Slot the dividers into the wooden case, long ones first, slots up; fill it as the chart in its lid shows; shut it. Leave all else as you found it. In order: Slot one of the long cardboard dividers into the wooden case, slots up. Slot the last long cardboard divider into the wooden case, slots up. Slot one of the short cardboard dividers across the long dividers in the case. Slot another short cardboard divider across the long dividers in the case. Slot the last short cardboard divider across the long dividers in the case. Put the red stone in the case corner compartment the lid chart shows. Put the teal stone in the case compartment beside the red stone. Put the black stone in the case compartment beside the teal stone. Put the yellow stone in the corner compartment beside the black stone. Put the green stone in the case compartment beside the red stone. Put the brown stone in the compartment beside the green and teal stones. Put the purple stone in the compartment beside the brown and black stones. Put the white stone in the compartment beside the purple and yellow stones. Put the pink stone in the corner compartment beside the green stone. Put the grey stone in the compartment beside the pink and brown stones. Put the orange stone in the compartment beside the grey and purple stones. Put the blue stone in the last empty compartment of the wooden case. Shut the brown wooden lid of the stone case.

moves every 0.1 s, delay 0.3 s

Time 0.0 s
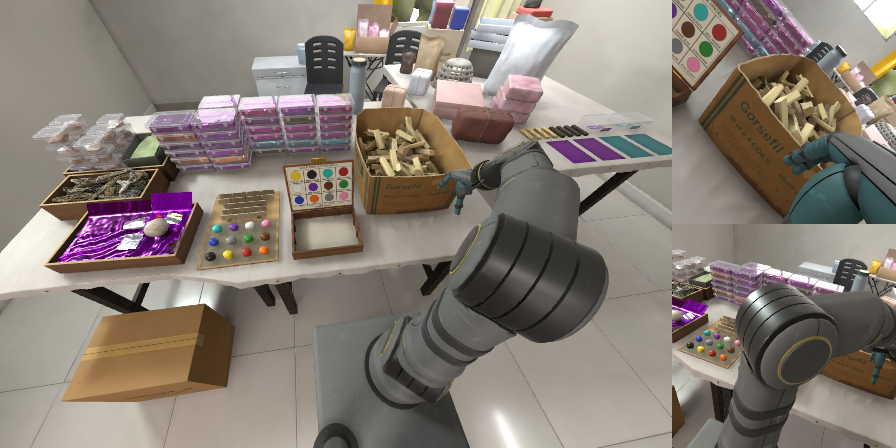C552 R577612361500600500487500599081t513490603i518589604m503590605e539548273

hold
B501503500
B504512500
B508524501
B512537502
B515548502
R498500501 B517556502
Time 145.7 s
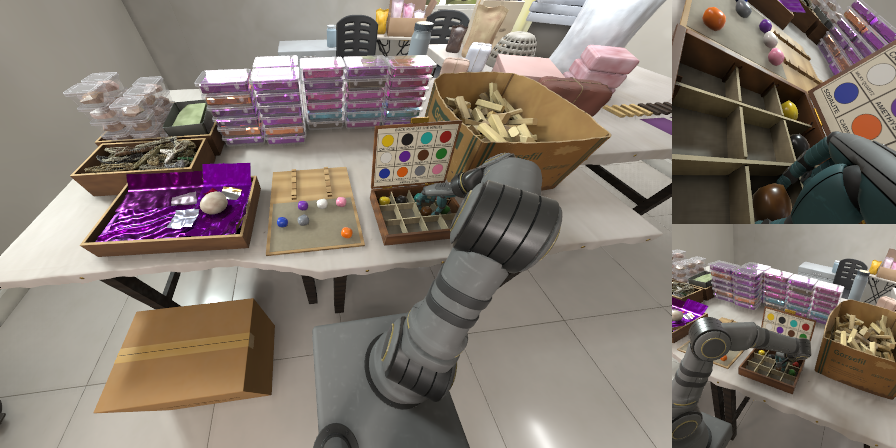C551 R568623365500600500421500561020t513516605i513560606m506537552e548549292

R500483500t500498500i500502500
R496467500t500497500i500505500m500499503
R489455501t500498500m500500505
R470459502m500500506
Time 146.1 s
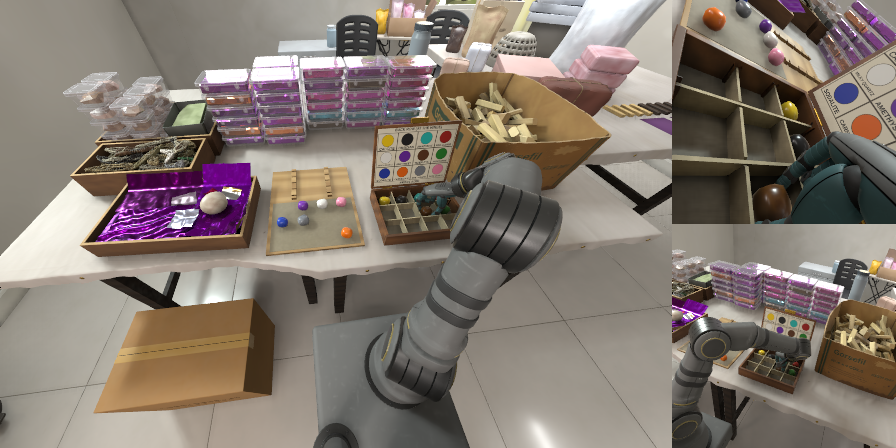C551 R568622364500600500421500561021t513515605i513560606m506537552e548549291

R451471503m500500505
R435486504m500500505
R428494504
R426499504
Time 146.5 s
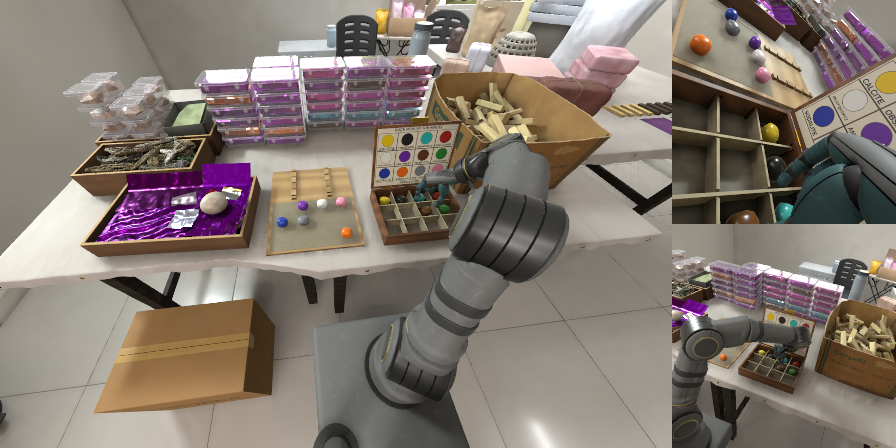C551 R564611365500600500421500561025t512513605i513565606m506537558e546547288

R425501504
R425501504
R425501505
R425501504
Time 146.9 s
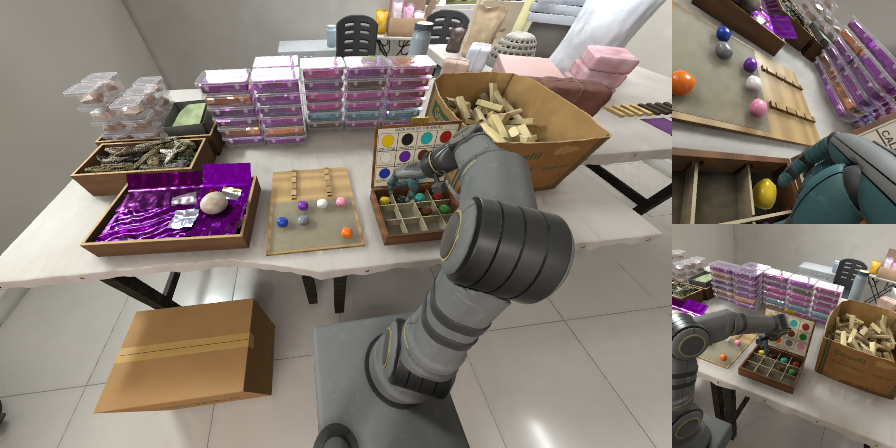C551 R545608366500600500421500561025t513513605i513565606m506537562e540545281

R425502504
R425501504
R425501504
R425501505
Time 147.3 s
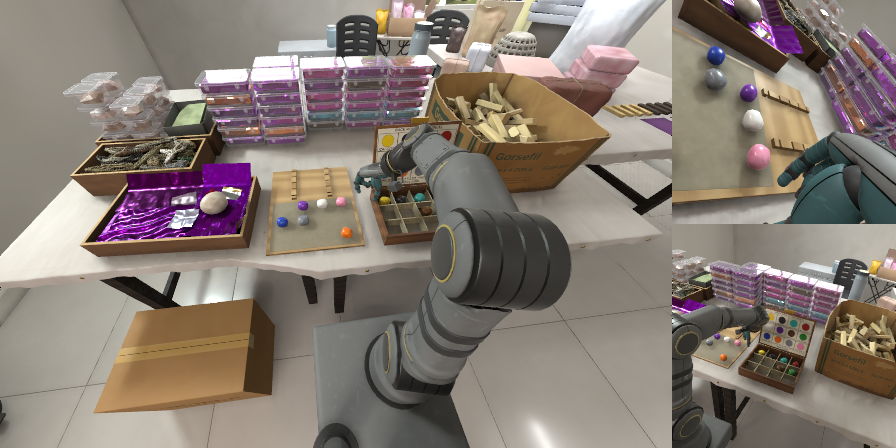C551 R519609367501600500421501561025t513513605i513565606m506537562e537544278

R426502505
R429505505
R435510504
R452516502
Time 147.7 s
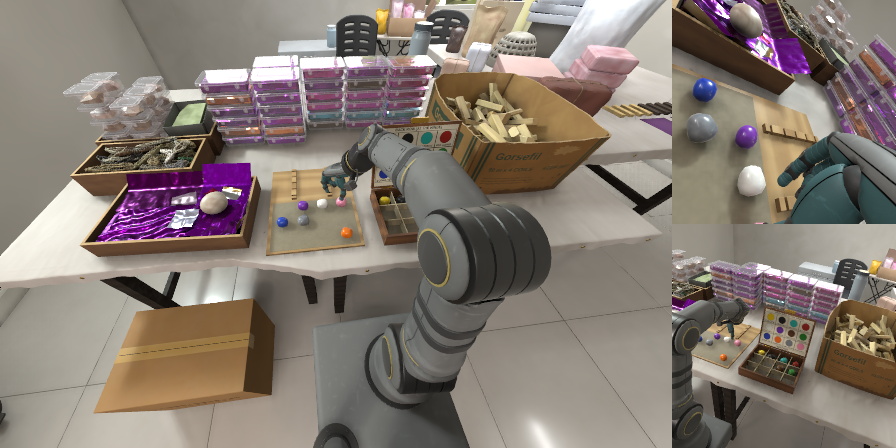C551 R496609368501600500421501561025t513513605i513565606m506537562e534544280

R470519501
R486515501
hold
R499504501
